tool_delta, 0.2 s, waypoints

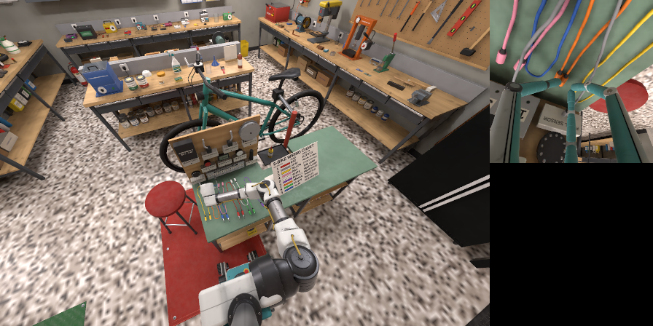R -308 1137 571, -27 88 40, -91 -10 -39, 15, tips 0 -29 200, 5 3 200, -6 4 199. Base. Camera 1166, -1 80 59, 100 1 0

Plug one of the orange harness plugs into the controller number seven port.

R507501510500499499499t500500500i499499499m500500500
